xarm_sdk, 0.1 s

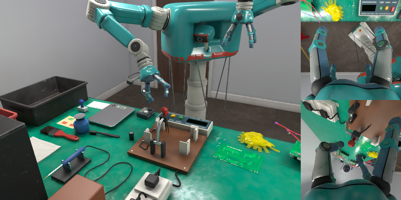R 468 -411 232, 62 18 -77, -27 96 1, 47, tips 0 -31 123, 93 0 111, 0 30 123, -92 0 112. L 417 -36 403, 0 0 -100, 0 -100 0, 126, tips 0 73 123, 73 0 123, 0 -73 123, -73 0 123. Camera 1237 -655 592, -88 24 -42, 28 96 -3
right.set_servo_cartesian([468.4, -411.0, 231.7, 179.5, 39.8, -164.6])
right.set_gripper_position(318)
right.move_thumb(0.0, -30.5, 123.3)
right.move_index(93.3, 0.0, 111.2)
right.move_middle(0.0, 30.1, 123.2)
right.move_ring(-92.2, 0.0, 112.0)
left.set_servo_cartesian([417.1, -35.5, 402.6, 180.0, 0.1, 0.0])
left.set_gripper_position(850)
left.move_thumb(0.0, 72.7, 123.1)
left.move_index(72.8, 0.0, 123.1)
left.move_middle(0.0, -72.8, 123.1)
left.move_ring(-72.8, 0.0, 123.1)

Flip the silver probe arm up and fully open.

right.set_servo_cartesian([468.3, -410.7, 231.6, 179.4, 39.9, -164.7])
right.set_gripper_position(320)
right.move_thumb(0.0, -30.6, 123.2)
right.move_index(96.3, 0.0, 108.1)
right.move_middle(0.0, 30.5, 123.2)
right.move_ring(-96.2, 0.0, 108.2)
left.set_servo_cartesian([417.1, -35.6, 402.6, 180.0, 0.1, 0.0])
